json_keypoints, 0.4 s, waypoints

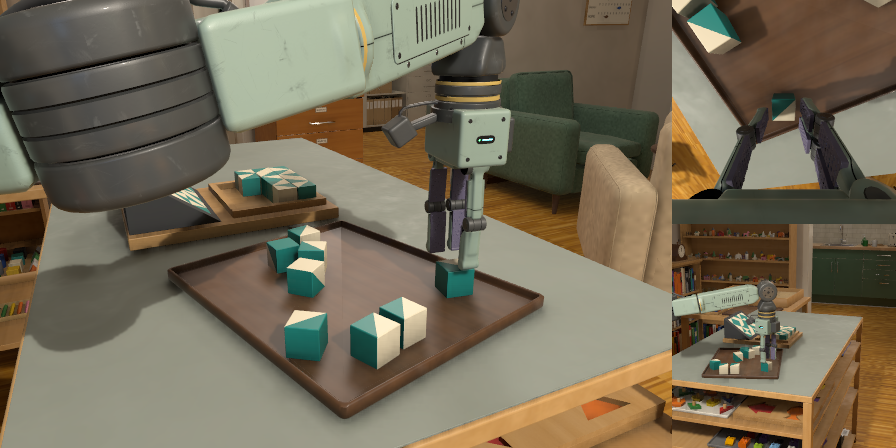R 810 -104 62, 0 1 -100, 18 98 0, 40. Base. Camera 472 -538 272, 38 86 -33, 91 -41 -2
{"arm": {"points": [810.6, -104.7, 182.1, 804.9, -133.7, 62.0, 815.6, -74.5, 62.3]}, "base": [0.0, 0.0, 0.000]}

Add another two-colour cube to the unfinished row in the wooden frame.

{"arm": {"points": [810.6, -105.1, 170.4, 804.6, -134.1, 50.3, 815.4, -74.9, 50.5]}, "base": [-0.1, -0.1, 0.000]}
